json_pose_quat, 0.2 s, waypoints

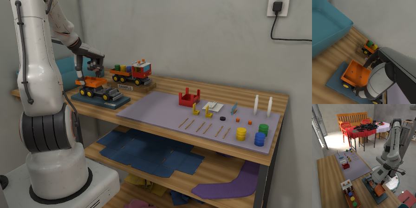R 530 358 101, 2 0 -100, 100 4 2, 49, tips 21 18 177, 22 113 178, 9 64 89, -14 61 79, -31 59 72. Base. Camera -258 -545 465, 76 51 -40, 55 -84 -3
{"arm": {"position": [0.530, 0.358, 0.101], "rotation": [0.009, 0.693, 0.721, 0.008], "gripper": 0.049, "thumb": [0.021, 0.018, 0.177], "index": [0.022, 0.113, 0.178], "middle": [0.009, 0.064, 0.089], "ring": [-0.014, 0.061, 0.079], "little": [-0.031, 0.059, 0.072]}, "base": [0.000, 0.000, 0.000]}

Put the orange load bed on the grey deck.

{"arm": {"position": [0.531, 0.358, 0.096], "gripper": 0.034, "thumb": [0.022, 0.037, 0.175], "index": [0.023, 0.095, 0.176], "ring": [-0.014, 0.062, 0.079]}}
